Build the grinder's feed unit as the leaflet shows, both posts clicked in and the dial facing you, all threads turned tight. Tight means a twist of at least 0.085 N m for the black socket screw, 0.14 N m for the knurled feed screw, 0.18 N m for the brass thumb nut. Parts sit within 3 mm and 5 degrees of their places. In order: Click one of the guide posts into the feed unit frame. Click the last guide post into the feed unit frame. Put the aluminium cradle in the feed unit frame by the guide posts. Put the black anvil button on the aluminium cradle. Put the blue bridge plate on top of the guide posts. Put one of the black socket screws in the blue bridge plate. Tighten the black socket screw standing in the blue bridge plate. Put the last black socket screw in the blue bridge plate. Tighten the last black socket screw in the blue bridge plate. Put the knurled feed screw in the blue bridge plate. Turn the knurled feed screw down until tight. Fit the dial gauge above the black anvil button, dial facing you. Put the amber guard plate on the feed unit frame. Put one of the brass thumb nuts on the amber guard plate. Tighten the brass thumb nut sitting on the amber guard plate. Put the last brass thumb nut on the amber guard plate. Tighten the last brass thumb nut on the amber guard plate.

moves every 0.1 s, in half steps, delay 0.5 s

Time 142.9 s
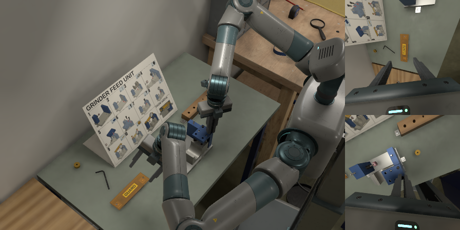C549 R556846526500600500594500534009e580741598 L487830463461592506581537455077e527781377

R502498499500352500500
R502498499500352500500
R503498501500352500500e496532512
R503498501500352500500
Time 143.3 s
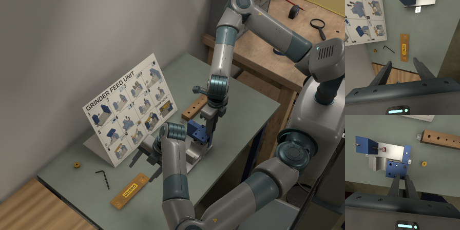C549 R556846526500600500552500585019e579746600 L487830463461592506581537455077e527781377

R503498501500350500500
R503500501500350500500e495532510
R503500501500352500500
R504500501499352498500
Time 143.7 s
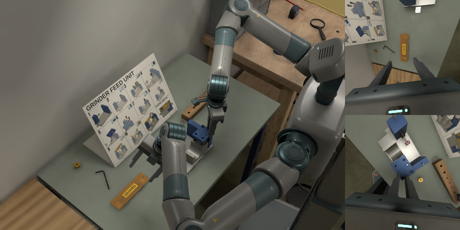C549 R556846525500600500466500594019e578752603 L487830463461592506581537455077e527781377

R504498501499352498500e496528508
R503498501500350500500
R502498499500350500500
R503498501500352500500e497522503
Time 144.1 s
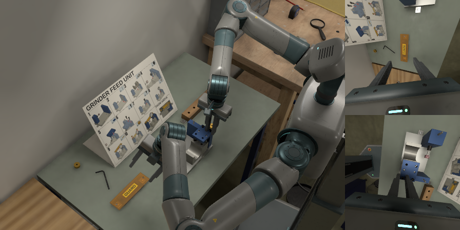C549 R556846526500600500408500540019e577756605 L487830463461592506581537455077e527781377

R504500501500356500500
R503498501500382500500
R503498501500410500500
R503498501500434500500
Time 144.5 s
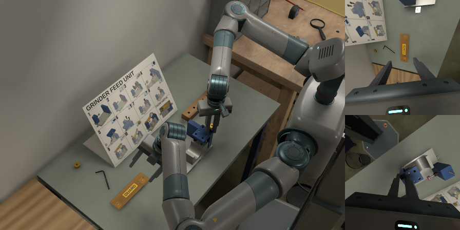C549 R556846525500600500404500472019e577760606 L487830463461592506581537455077e527781377

R503500501500446500500
R504500499500450500500
R503498501500450500500e499502498
R503498501500450500500
